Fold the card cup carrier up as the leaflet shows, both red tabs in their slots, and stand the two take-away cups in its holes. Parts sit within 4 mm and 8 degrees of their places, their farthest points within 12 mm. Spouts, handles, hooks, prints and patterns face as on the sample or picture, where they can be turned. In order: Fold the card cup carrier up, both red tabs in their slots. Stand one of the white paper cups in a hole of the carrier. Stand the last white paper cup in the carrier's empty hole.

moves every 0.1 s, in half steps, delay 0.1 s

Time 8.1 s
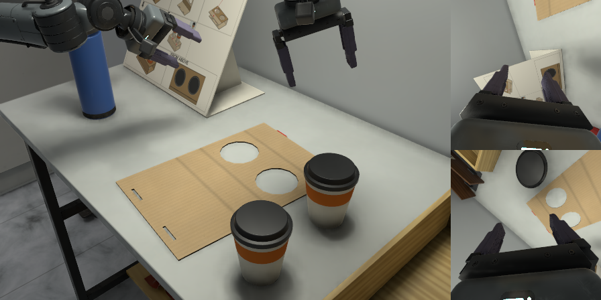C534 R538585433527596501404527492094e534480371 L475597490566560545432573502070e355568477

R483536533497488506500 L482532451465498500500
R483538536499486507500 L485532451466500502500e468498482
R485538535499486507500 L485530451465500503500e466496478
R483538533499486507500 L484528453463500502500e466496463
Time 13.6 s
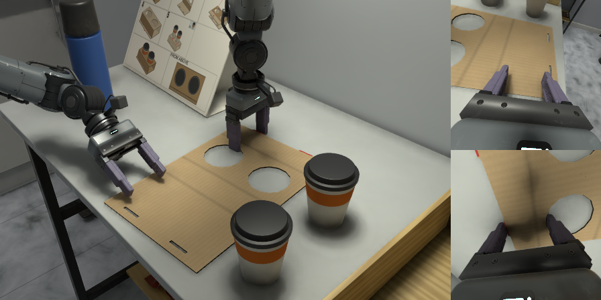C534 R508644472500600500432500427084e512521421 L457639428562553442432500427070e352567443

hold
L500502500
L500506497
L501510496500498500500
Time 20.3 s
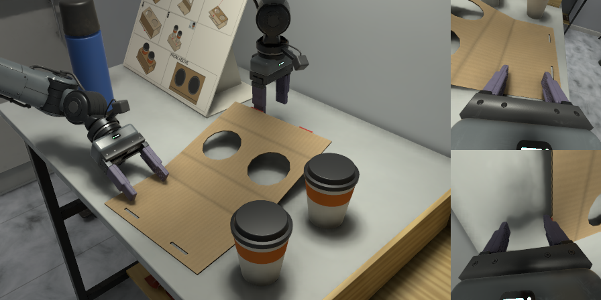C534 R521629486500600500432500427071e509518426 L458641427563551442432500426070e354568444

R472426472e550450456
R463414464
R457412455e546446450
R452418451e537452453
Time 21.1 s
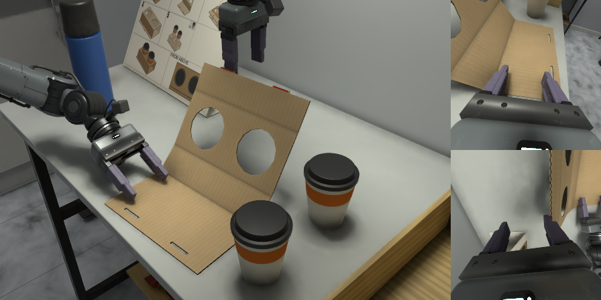C534 R504595468500600500432501427071e528498405 L458641427563551442432500426070e354567444

R428464424e512452478
R425476422e508466483
R424490420
R422506419
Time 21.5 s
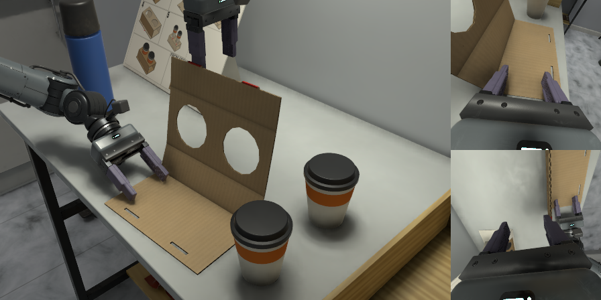C534 R490587452500600500432500427071e531489399 L458641427563551442432500426070e354567444

R422518419
R424528417
R427538423e491542516
R431548427e486552522
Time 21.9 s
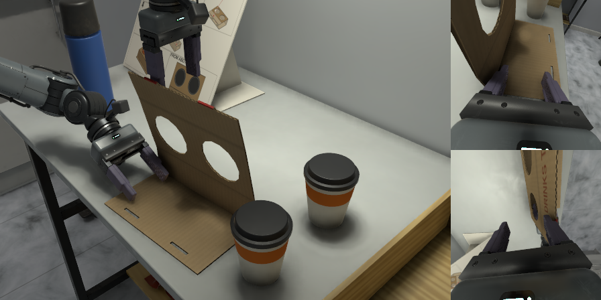C534 R473589434500600500432500427072e531494397 L458641427563551442432500426070e354567444

R434558432e481566521
R437568435
R445576442e473590494
R452582449e472590477 L495518506504500504503
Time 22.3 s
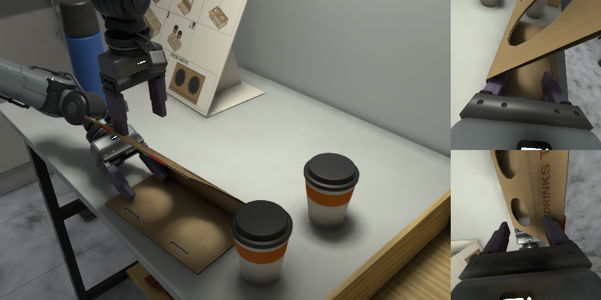C534 R459602419500600500432500427071e526508401 L458641427563551442432500426069e354567444

R464584459e475574472 L495518506504500504503
R476580473e480556471 L495518506504500504503
R487572485e486544465
R493564493e486542453
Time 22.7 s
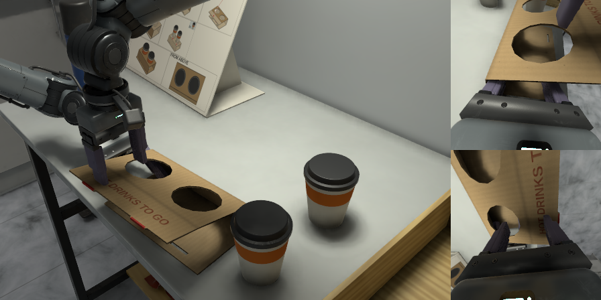C534 R450620410500600500432500426071e521525396 L457641427563550441432500427072e354568444

R499556499e488532460
R500550500e492518479
R500544503e492514490
R500540503e491518486
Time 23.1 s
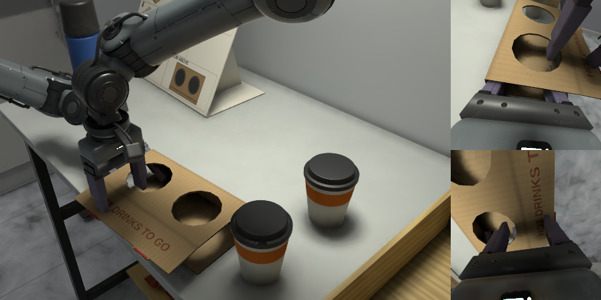C534 R449632409499600500432499427071e519532389 L457641427563550441432500427072e354567444

R499528499500500500472e492514485
R500514500
hold
hold
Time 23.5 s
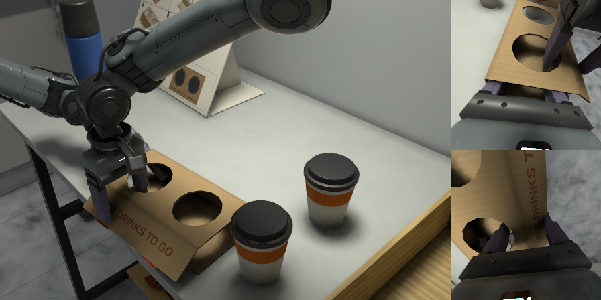C534 R449637409499600499432498426072e517534387 L458641427564550441432501427072e354567444

hold
hold
R499500501
R506492508503500497500
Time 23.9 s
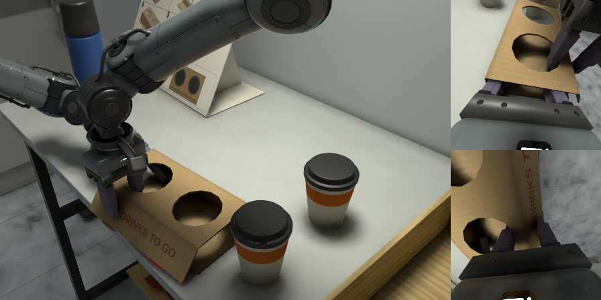C534 R450637409499600499432499426046e517534387 L457641427563550441432500427072e354567444

R515484516505500494496
R520478523508500494500 L496518502
R518480522507502495500
R512488514
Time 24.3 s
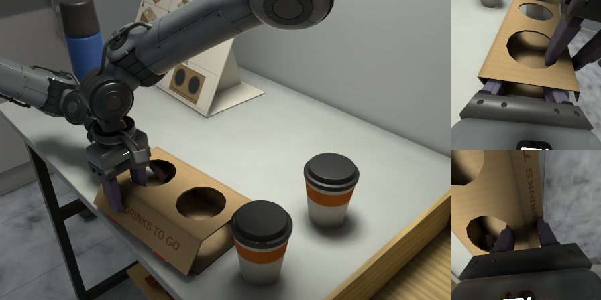C534 R452635411501600501433502426046e518533387 L458641427563551441432500427072e354567444

hold
R500500503503500497500 L493518502
R500500503503500497490
R499500501501500499490
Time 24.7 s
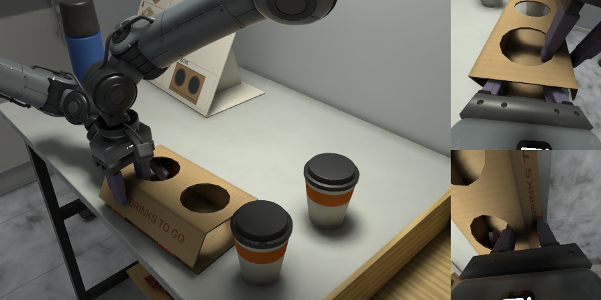C534 R453633413502600502433503426045e519532387 L458641427563551441432500427072e354567444

R500500500501500499490
R500500500503500500490
R500500500501500499490
hold
